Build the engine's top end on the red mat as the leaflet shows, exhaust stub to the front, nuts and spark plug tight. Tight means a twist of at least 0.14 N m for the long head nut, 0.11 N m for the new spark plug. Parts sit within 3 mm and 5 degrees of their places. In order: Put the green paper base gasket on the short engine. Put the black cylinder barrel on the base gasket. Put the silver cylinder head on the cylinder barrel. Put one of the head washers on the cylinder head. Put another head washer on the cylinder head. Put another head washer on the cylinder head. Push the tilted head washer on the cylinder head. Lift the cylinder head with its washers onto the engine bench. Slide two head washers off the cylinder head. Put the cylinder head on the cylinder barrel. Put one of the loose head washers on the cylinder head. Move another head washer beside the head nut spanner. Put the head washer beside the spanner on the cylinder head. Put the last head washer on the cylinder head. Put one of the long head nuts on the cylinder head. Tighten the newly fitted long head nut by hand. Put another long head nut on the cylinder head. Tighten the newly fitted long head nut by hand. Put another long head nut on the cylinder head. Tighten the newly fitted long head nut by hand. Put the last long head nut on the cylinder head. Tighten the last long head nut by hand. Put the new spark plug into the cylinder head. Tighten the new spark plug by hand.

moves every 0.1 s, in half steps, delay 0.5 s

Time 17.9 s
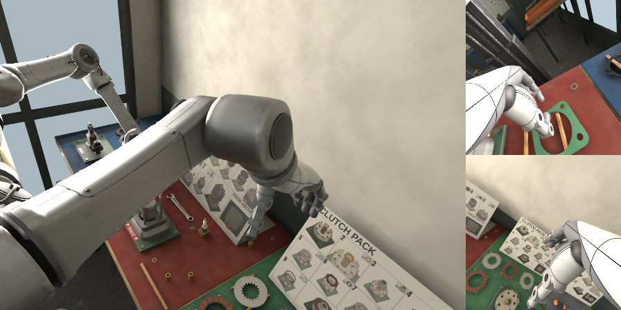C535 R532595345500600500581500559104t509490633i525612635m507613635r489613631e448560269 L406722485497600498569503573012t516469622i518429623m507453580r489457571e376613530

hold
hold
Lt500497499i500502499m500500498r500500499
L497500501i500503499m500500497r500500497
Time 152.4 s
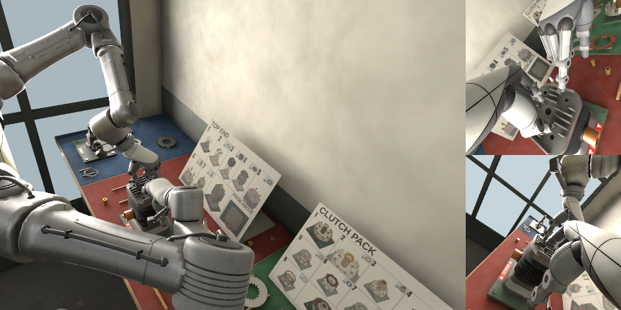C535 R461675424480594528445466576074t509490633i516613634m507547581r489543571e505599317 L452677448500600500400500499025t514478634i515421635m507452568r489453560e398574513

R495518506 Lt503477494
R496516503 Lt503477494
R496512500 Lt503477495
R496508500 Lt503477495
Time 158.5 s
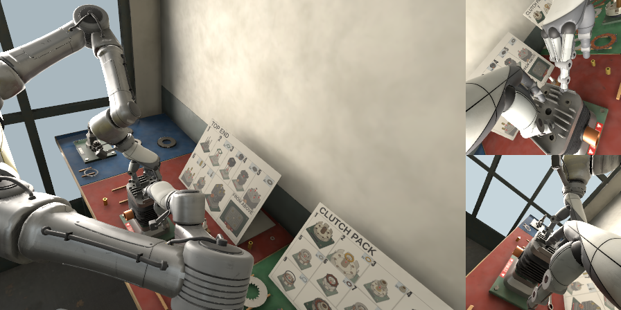C535 R462678423480594528445466576074t509490633i516613634m507547581r489543571e505601317 L451677448500600500400500499025t514478634i517422635m507452568r489453560e398574513

R495510502 Lt501477495
R496508500 Lt501477494
R498506499 Lt501477494
Lt501477494
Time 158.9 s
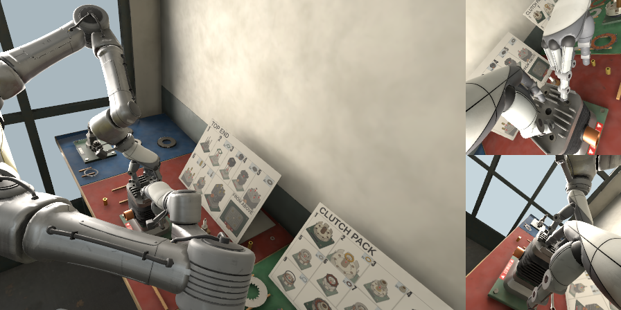C535 R460681426480594527445466576074t509490633i516613634m507547581r489543571e506603320 L451677449500600500400500499025t514478634i517422635m507452568r489453560e398574513

Lt501477495
R496498500 Lt501477495
Lt501477494
Lt501477494
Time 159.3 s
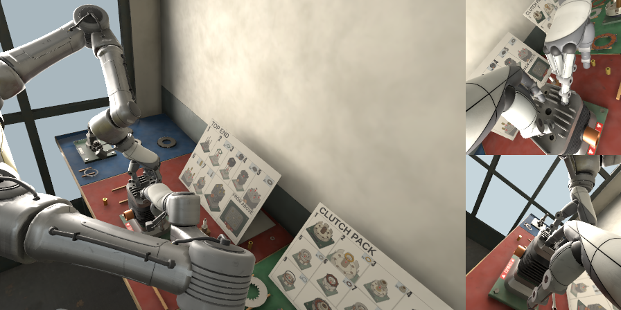C535 R459683426480594527445466576074t509490633i516613634m507547581r489543571e506606321 L451677449500600500400500499025t514478634i517422635m507452568r489453560e398574513

Lt501477494
Lt500477494
R497500501 Lt500477495
Lt500477495
Lt500477494
Lt500477494
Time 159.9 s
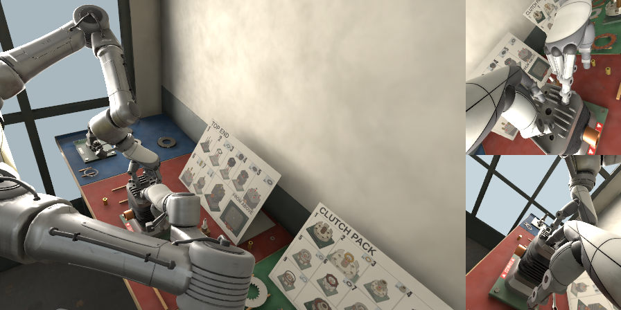C535 R460683426480594528445466576074t509490633i516613634m507547581r489543571e506606321 L451677449500600500400500499025t514478634i517422635m507452568r489453560e398574513

Lt500477494
Lt500477494
Lt500477494
Lt500477494
Lt500477494
Lt500477494
Lt500477494
Lt500477495
Lt500477495
R496500500 Lt500477494
Lt500477494
Lt500477494
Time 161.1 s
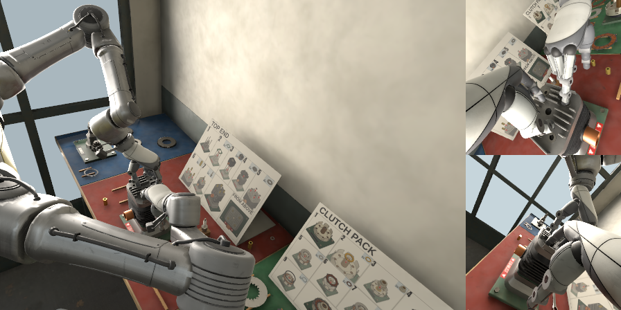C535 R460684426480594528445466576074t509490633i516613634m507547581r489543571e506606321 L451677449500600500400500499025t514478634i517422635m507452568r489453560e398574513

Lt500477494
Lt500477494
Ri500499500 Lt500477494
Lt500477494
Lt500477494
R496498498i500499500 Lt500477494
R497498496i500497501 Lt500477494
Ri500496501 Lt500477494
R497500496i500494502 Lt500477494
Ri500493502 Lt500477495i503524493
Ri500493502 Lt499477495
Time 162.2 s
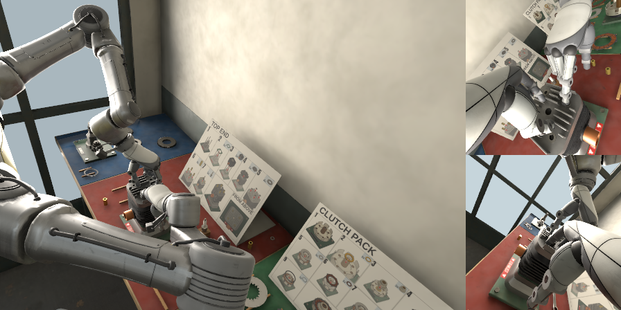C535 R459684426480594528445466576074t509490633i516612634m507547581r489543571e506607321 L451677449500600500400500499025t514478634i517422635m507452568r489453560e398574513

Ri500493502 Lt499477494
Ri500493502 Lt500477494
Lt499477494
Ri500494501 Lt499477494
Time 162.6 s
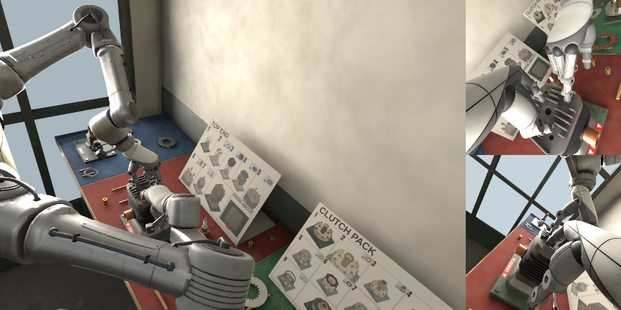C535 R460684425480594528445466576072t509490633i516609635m507547581r489543571e506607320 L451677448500600500400500499025t514478634i517422635m507452568r489453560e398575513

R497500501 Lt499477494
R497496501 L493500501t500489497i502518494
R496492503i500496501 Lt499495499
R495490502 Lt498497500i501517495
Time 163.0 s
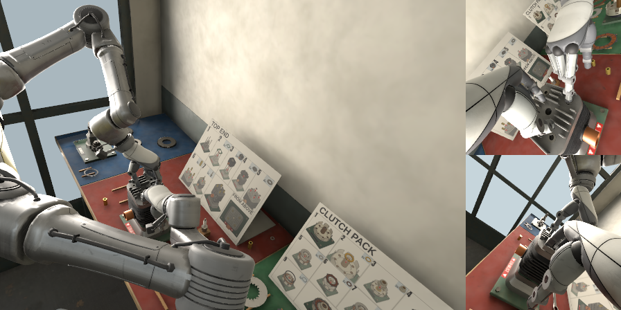C535 R460684425480594528445465576070t509490633i516605636m507547581r489543571e506607320 L451677448500600500400500499025t514478634i517422635m507452568r489453560e398575513

R496490500i500499500 Lt498499500
L488500501t498499500
Ri500501499 Lt498499500
Ri500501500 Lt498500500
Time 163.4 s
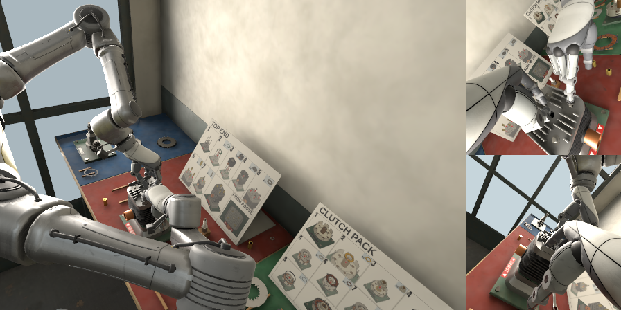C535 R460683425479594528445465576069t509490633i517603636m507547581r489543571e506607320 L453676448500600500400500499000t518455628i518431634m507452568r489453560e398574513

L495498502500500500500t498500500
Ri500507499 Lt498500499
Ri500509498 Lt498499499
Lt498500500
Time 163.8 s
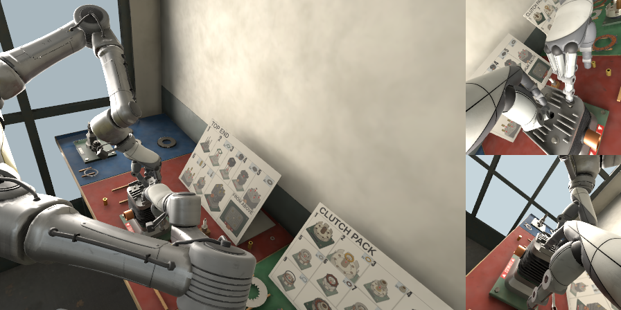C535 R460682425480594528445466576069t509490633i517602636m507547581r489543571e506605320 L453676448500600500400500499000t518453629i517431634m507452568r489453560e398574513

Lt498500500
Lt498500500
Lt498499500
Lt498500500
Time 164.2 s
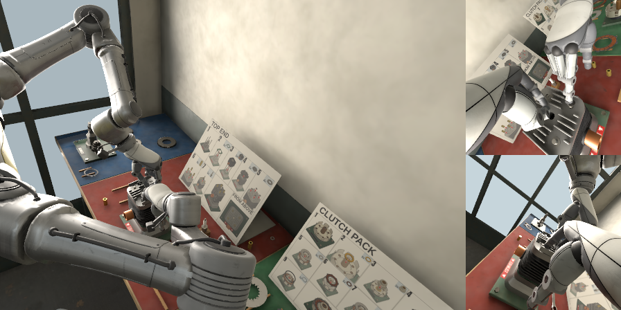C535 R460682425480594528445466576071t509490633i516607636m507547581r489543571e506605320 L453676448501600500400501500000t518453628i517433634m507452568r489453560e398574513

Lt498500500
Lt498500500
Lt498499500
Lt498499500
Lt498499499
Lt498500499
Lt498500500
Lt498500500
Lt498500500
Lt498500500
Lt498500500
Lt498500500
Lt498500500
Lt498500500
Lt498499500
Lt498499500
Lt498499500
Lt498500499
Lt498500499
Lt498500500
Lt498500500
Lt498500500
Lt498500500
Lt498500500
Lt498500500
Lt498499500
Lt498499500
Lt498499500
Lt498500500
Lt498500500
Lt498500499
Lt498500499
Lt498500500
Lt498500500
Lt498500500
Lt498499500
Lt498500500
Lt498500500
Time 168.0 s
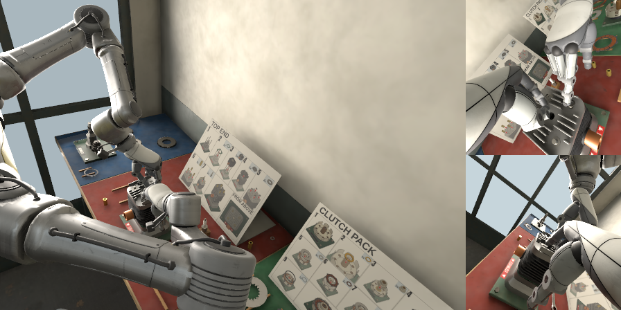C535 R460682425480594528445466576073t509490633i516612634m507547581r489543571e506605320 L453676448501600500400501500000t518453629i517433634m507452568r489453560e398574513

Lt498500500
Lt498499500
Lt498499500
Lt498499500
Lt498500499
Lt498500499
R496494500 Lt498500500
R496486500 Lt498500500
R503474495 Lt498500500
R517460480 L490500502t498499500
R536454460 L490502502t498500500
R554454440 L488506501t498500500
R567458429 L487508502t498500500
R569460428 L487510502t498500500
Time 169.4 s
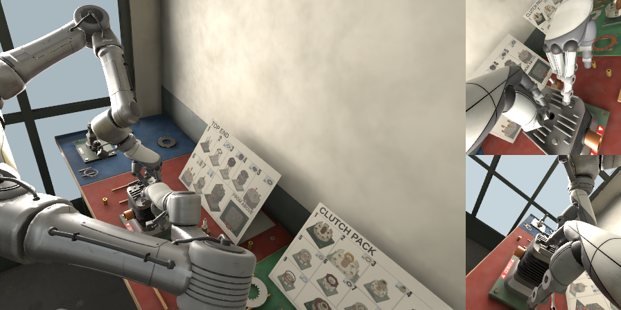C535 R460680425480594528445466576073t509490633i516612634m507547581r489543571e506603319 L453676448501600500400501500000t518453628i517433634m507452568r489453560e398574513

R562464438 L487510504t498499500
R548470451 L485510503t498499500
R531480467 L485508503t498499499
R513490484 Lt498500499
